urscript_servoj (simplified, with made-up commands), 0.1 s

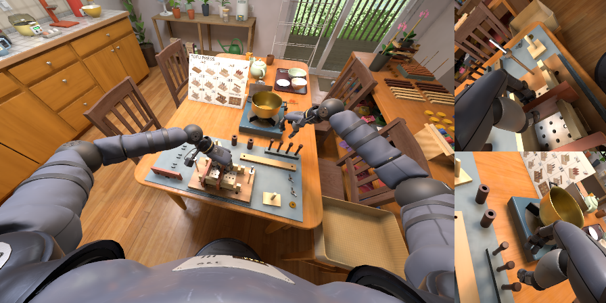R joints 53 43 -53 82 66 -59 -6, 638 -231 182, 0 0 -100, 82 57 0, 34, tips 15 22 125, 24 71 125, 6 71 126, -10 40 66, -21 39 59. L joints 62 37 -86 95 96 -51 -53, 455 54 107, 0 -2 -100, 14 99 -2, 7, tips 14 -35 124, 24 -56 125, 7 -57 125, -10 -42 56, -22 -42 51. Torso joints 748. Base. Camera 124 6 700, 59 5 -81, 8 -100 0
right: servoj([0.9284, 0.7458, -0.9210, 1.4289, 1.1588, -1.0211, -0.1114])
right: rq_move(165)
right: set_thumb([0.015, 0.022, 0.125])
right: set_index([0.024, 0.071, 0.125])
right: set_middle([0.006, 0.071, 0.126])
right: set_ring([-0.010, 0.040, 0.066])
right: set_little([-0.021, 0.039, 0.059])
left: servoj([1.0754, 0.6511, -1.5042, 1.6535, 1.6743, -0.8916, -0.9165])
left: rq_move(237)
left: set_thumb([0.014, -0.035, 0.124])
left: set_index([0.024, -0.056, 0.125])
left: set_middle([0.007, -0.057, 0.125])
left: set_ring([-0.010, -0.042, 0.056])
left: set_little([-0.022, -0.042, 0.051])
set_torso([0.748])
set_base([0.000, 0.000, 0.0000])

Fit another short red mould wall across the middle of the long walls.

right: set_index([0.023, 0.071, 0.126])
right: set_middle([0.006, 0.072, 0.126])
left: servoj([1.0820, 0.6467, -1.5276, 1.6419, 1.6852, -0.8727, -0.9273])
left: rq_move(255)
left: set_thumb([0.016, -0.053, 0.117])
left: set_index([0.023, -0.048, 0.122])
left: set_middle([0.006, -0.048, 0.120])
left: set_ring([-0.010, -0.043, 0.056])
